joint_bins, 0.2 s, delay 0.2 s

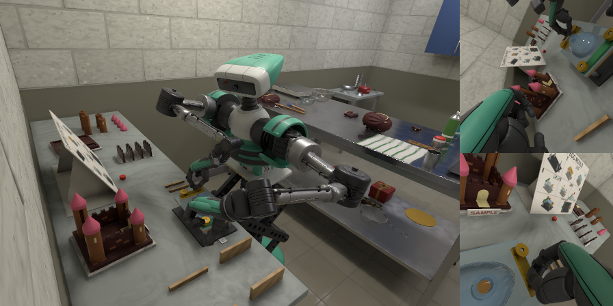R joints 118 -5 -98 106 92 -112 161, 340 69 89, 1 -1 -100, 60 -80 2, 0, tips 27 53 115, 24 58 123, 7 65 124, -10 43 56, -22 41 51. L joints 101 82 -78 88 133 -74 -87, 521 365 186, 39 -13 -91, -4 99 -16, 16, tips 17 -26 107, 17 -69 108, 6 -44 74, -10 -40 66, -21 -39 60. Torso joints 206. Base. Camera 770 788 658, -55 -70 -45, -80 59 7

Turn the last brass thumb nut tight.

128 129 128 128 128 128 128 67 128 126 128 128 130 128 128 129 128 128 128 128 128 128 128 128 127 128 128 128 128 128 41 128 128 128 128 128 128 128 128 128 128 128 128 128 128 128 128 128 128 128
